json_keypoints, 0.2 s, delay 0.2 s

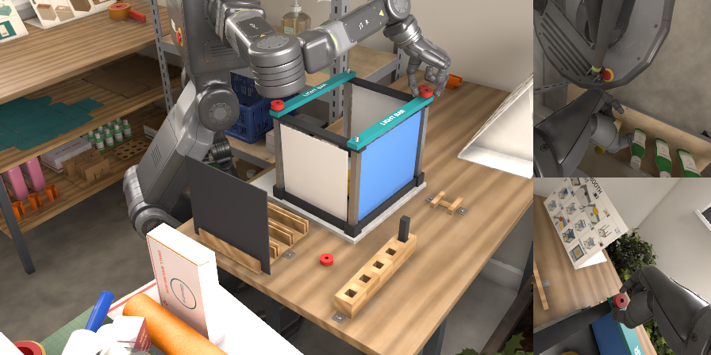R 372 -476 1068, -1 0 -100, 92 -40 -1, 19, tips 15 23 124, 15 69 125, 7 45 63, -10 41 57, -22 41 51. L 55 309 389, 14 72 -68, -8 69 72, 27, tips 15 -17 124, 15 -76 126, 7 -44 74, -10 -40 66, -21 -39 59. Base. Camera -322 -1467 1629, 24 79 -56, 95 -32 -5
{"right": {"points": [373.9, -475.2, 1187.5, 354.4, -467.7, 1067.7, 390.5, -483.5, 1067.4], "thumb": [15.0, 22.8, 123.9], "index": [15.2, 69.5, 125.0], "middle": [6.8, 44.8, 63.2], "ring": [-10.2, 41.3, 56.6], "little": [-22.0, 41.3, 51.1]}, "left": {"points": [38.1, 221.9, 469.9, 52.9, 324.9, 405.6, 56.7, 292.3, 371.6], "thumb": [15.2, -17.4, 124.2], "index": [15.4, -75.7, 125.5], "middle": [6.6, -43.5, 73.6], "ring": [-10.0, -40.4, 65.9], "little": [-21.2, -38.9, 59.4]}, "base": [0.0, 0.0, 0.000]}

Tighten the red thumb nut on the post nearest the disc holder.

{"right": {"points": [374.3, -476.7, 1188.3, 355.5, -483.0, 1068.3, 392.4, -469.3, 1068.2], "thumb": [15.0, 22.5, 124.0], "index": [15.2, 69.7, 124.9], "middle": [6.8, 44.2, 67.5], "ring": [-10.1, 40.7, 61.1], "little": [-21.2, 40.5, 54.0]}, "left": {"points": [38.8, 221.9, 469.9, 53.5, 324.7, 405.4, 57.3, 292.3, 371.7], "thumb": [15.3, -17.2, 124.2], "index": [14.9, -75.0, 125.8], "middle": [6.6, -43.5, 73.7], "ring": [-10.0, -40.4, 65.1], "little": [-20.9, -38.9, 59.5]}}
